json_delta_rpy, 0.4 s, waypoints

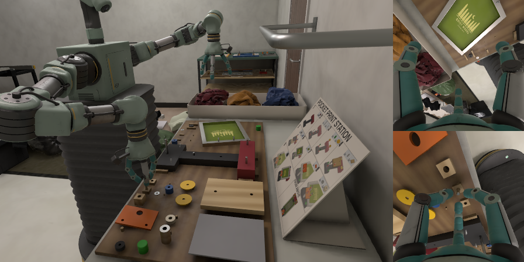R 322 -344 66, 0 0 -100, -58 81 0, 25, tips 0 -20 146, 17 10 147, -18 10 147. L 478 243 301, 0 0 -100, 0 -100 0, 142, tips 0 82 147, 71 -41 147, -71 -41 147. Base. Camera 656 -984 521, -21 90 -39, 98 20 -6

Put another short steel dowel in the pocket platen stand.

{"right": {"position": {"x": -0.4, "y": -0.6, "z": -19.8}, "rotation": {"roll": -0.5, "pitch": 0.2, "yaw": 0.5}, "grip": 0.09, "thumb": {"thumb_x": 0.0, "thumb_y": 5.5, "thumb_z": 0.0}, "index": {"index_x": -6.0, "index_y": -2.8, "index_z": 0.1}, "middle": {"middle_x": 5.2, "middle_y": -3.8, "middle_z": 0.1}}, "left": {"position": {"x": -0.2, "y": -0.1, "z": 0.1}, "rotation": {"roll": -0.1, "pitch": -0.1, "yaw": 0.0}}, "base": {"forward": -0.1, "left": 0.0, "turn_left": 0.0}}
